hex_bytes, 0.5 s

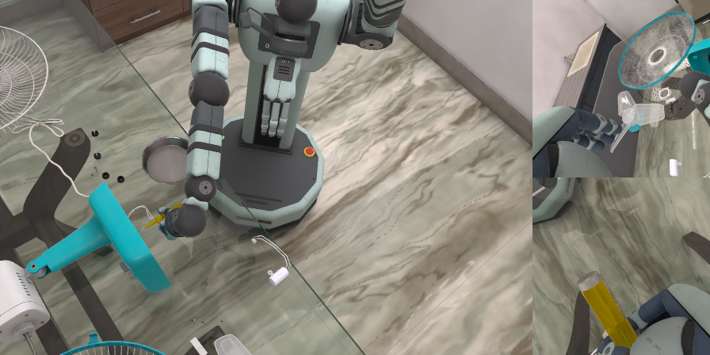R -148 1074 515, -68 40 62, 28 92 -28, 0, tips 14 34 103, 15 40 103, 5 39 51, -9 36 47. L 83 710 568, 0 100 0, 13 0 99, 81, tips 13 10 103, 18 -89 104, 3 -89 105, -11 -90 102. Camera 1133, 9 86 51, 99 -11 0

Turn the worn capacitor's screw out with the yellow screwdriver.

80783D7F43C484F900FFF8008008008008008008008008008008008008038027FF800800800000800800800800800800800800800800800800
